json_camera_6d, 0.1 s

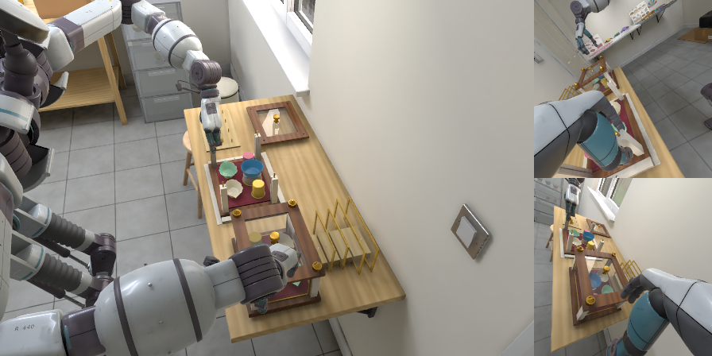R 18 250 936, -1 72 69, 51 -59 63, 90, tips 21 3 153, 34 113 154, 9 113 155. L -200 -122 1478, -2 71 70, -31 -67 67, 19, tips 21 -31 153, 23 -86 155, 9 -54 93. Base. Camera 1067, 1 -72 -70
{"right": {"position": [0.018, 0.250, 0.936], "rotation": [-0.863, -0.353, 0.362, 0.505, -0.593, 0.627], "gripper": 0.090, "thumb": [0.021, 0.003, 0.153], "index": [0.034, 0.113, 0.154], "middle": [0.009, 0.113, 0.155]}, "left": {"position": [-0.200, -0.122, 1.478], "rotation": [-0.951, 0.200, -0.236, -0.308, -0.672, 0.674], "gripper": 0.019, "thumb": [0.021, -0.031, 0.153], "index": [0.023, -0.086, 0.155], "middle": [0.009, -0.054, 0.093]}, "base": [0.000, 0.000, 0.000]}

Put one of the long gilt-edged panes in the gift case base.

{"right": {"position": [0.025, 0.246, 0.944], "rotation": [-0.858, -0.358, 0.367, 0.513, -0.590, 0.623], "gripper": 0.085, "thumb": [0.021, 0.008, 0.153], "index": [0.034, 0.108, 0.154], "middle": [0.009, 0.110, 0.155]}, "left": {"position": [-0.200, -0.130, 1.471], "rotation": [-0.951, 0.199, -0.236, -0.308, -0.672, 0.674], "gripper": 0.019, "thumb": [0.021, -0.031, 0.153], "index": [0.022, -0.085, 0.155], "middle": [0.009, -0.054, 0.092]}, "base": [0.000, 0.000, 0.000]}
